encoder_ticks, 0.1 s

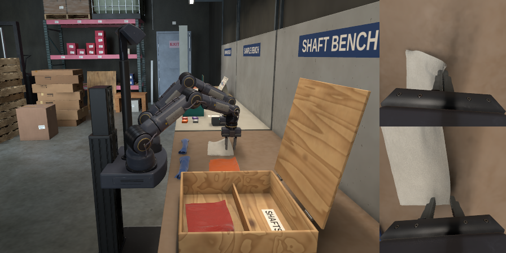R joints -35 69 -7 51 -10 73 -54, 551 106 840, -3 0 -100, 100 1 -3, 36. L joints -15 46 -40 73 9 66 74, 556 304 865, -4 0 -100, 100 1 -4, 2. Torso joints 436. Base. Camera 304 -1578 1374, 0 97 -23, 100 -1 -1
1645,2833,1969,2628,1933,2874,1436,36,1873,2576,1593,2877,2145,2798,2886,2,436,0,0,2048

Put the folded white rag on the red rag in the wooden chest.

1644,2847,1970,2601,1933,2887,1437,36,1874,2576,1594,2877,2145,2797,2885,2,436,0,0,2048
